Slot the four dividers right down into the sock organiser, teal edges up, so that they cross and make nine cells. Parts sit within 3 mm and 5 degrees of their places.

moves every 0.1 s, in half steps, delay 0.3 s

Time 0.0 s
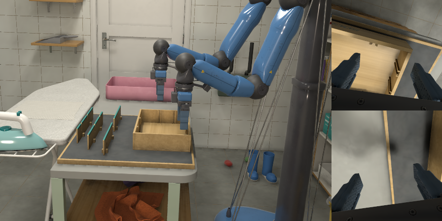C517 R499618695500600500506500400094e572576722 L521618598500600500506500400094e594584621

hold
B501501503
B504503512
B508506523
B512509535
B515512545
B518514554
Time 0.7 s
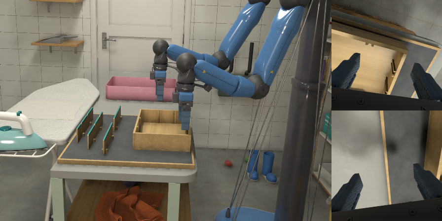C517 R498617689500600500509500400094e569576718 L523617593500600500509500400094e594584619

B520516561
B521518567
B522519572
B523520574
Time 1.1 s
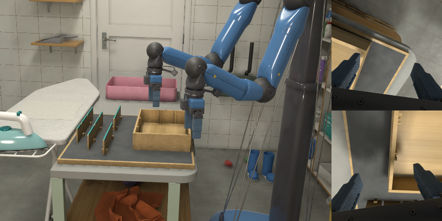C517 R491618659500600500525500403094e558576700 L532618568500600500525500403094e599584605

B524520575
B524520575
B523519573
B522518568
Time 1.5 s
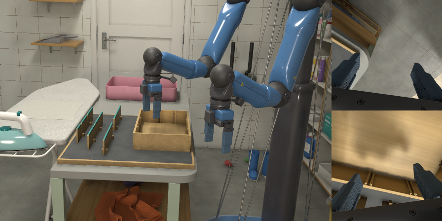C517 R493618610500600500549500413094e548576671 L556618533500600500549500413094e609584588

B520516561
B517514554
B514511545
B511509535
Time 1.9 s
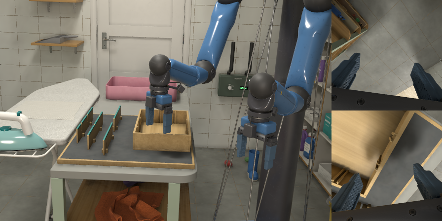C517 R501618577500600500564500424094e544576643 L577618512500600500564500423094e621584575

B508506524
B504503512
hold
hold
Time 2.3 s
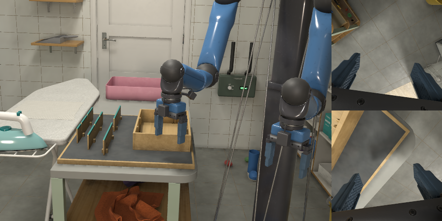C517 R510618557500600500573500431094e545576628 L593618502500600500573500431094e629584569

R492498510500498500460 B500500500
R482498517500496500460
R462500533500492500460
R439502553500486500500
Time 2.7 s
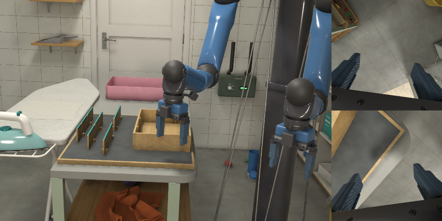C517 R510617558500600500573500432094e544576627 L593617502500600500573500432094e629584569

R423500569500482500500
R414498577500480500460
R413500578500480500468
R414500577501480502500
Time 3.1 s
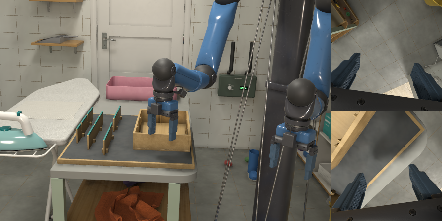C517 R498617568500600500580500440064e541578633 L594618501500600500573500432094e630584569

R414498577501480502500
R414498577501480502500
R413500575501480502500
R413500575500480500500
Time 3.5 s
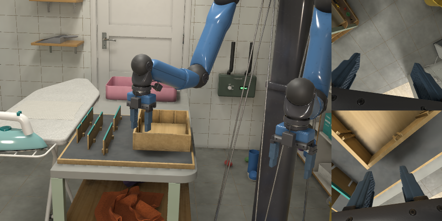C517 R478618586500600500588500453033e534579640 L593618502500600500573500432094e629584569

R414498577500480500500
R413498578501480502500
R414500577501480502500
R415500574501480502500
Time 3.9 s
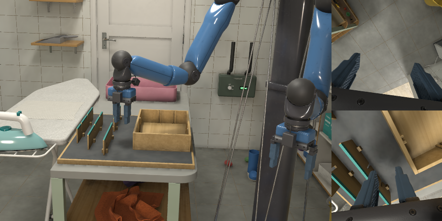C517 R459617603500600500594499467032e525576645 L594618502500600500573500432094e630584569

R415502574501480502500
R416506576500482500500
R422510570500482500500
R430510561501484502500
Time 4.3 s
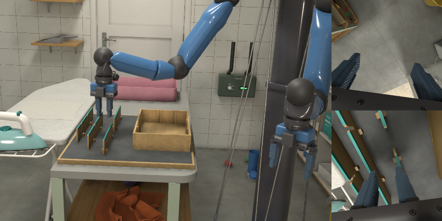C517 R440618621500600500598500482032e514571649 L594618502500600500573500432094e629584569

R446508549501488502500
R462506533499492503500
R481502518498494501500
R493500507
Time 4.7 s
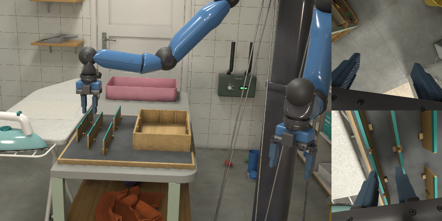C517 R425620635501600500600499494032e503562654 L593618502500600500573500432094e629584569

R497500502
hold
hold
hold
